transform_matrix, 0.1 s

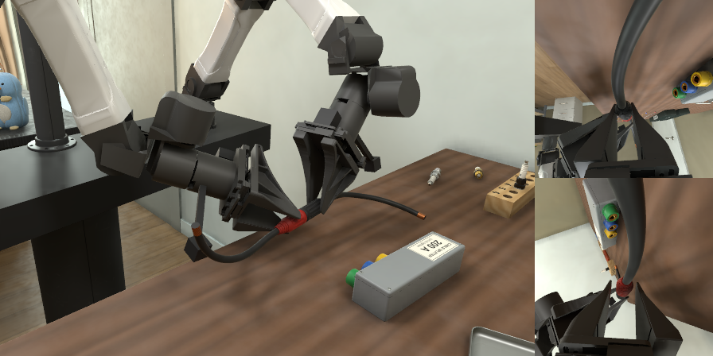R 484 61 59, 62 71 -34, -51 4 -86, 34. L 489 134 61, 1 -71 -70, 100 -3 5, 21. Camera 802 -402 360, -56 73 -39, 78 62 4
right matrix: 0.596 -0.515 0.616 0.484 -0.701 0.040 0.712 0.061 -0.391 -0.856 -0.337 0.059; gripper: 0.034
left matrix: 0.052 0.999 0.012 0.489 0.701 -0.028 -0.712 0.134 -0.711 0.046 -0.702 0.061; gripper: 0.021

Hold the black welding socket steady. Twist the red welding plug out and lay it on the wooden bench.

right matrix: 0.494 -0.684 0.537 0.481 -0.706 0.045 0.707 0.060 -0.507 -0.728 -0.460 0.060
left matrix: 0.053 0.999 0.013 0.489 0.701 -0.028 -0.712 0.134 -0.711 0.046 -0.702 0.061; gripper: 0.011
